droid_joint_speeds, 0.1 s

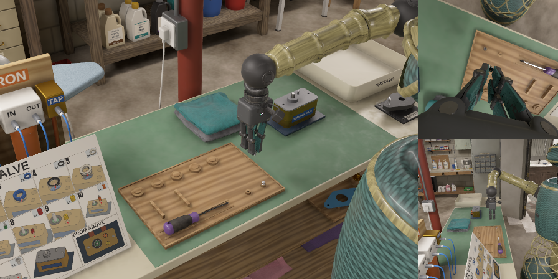R joints 113 37 77 122 107 81 -97, 580 -37 144, 0 0 -100, 3 100 0, 10. Torso joints 521. Base. Camera -243 816 1043, 61 -52 -60, -63 -77 3

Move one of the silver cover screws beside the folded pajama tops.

[0.03, 0.36, -0.07, -0.18, -0.02, 0.15, -0.51, 0.93, 0.006, 0.000, 0.000, 0.00]
